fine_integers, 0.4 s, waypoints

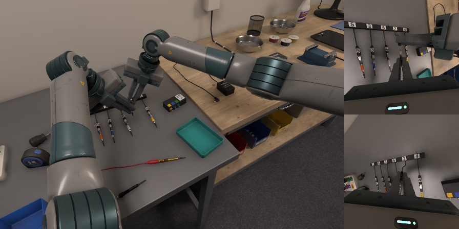R 870 -46 56, 31 38 -87, -50 -71 -49, 11. L 802 -6 85, 8 -49 -87, -20 -86 47, 7. Camera 312 175 548, 56 -42 -71, -64 -77 -5
86974,-4632,5632,-25269,8119,-2546,1089,80232,-574,8501,26202,-2404,1708,715

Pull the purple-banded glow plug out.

86550,-4479,5264,-26015,7786,-3099,0,78454,262,9052,26262,-2366,1751,14
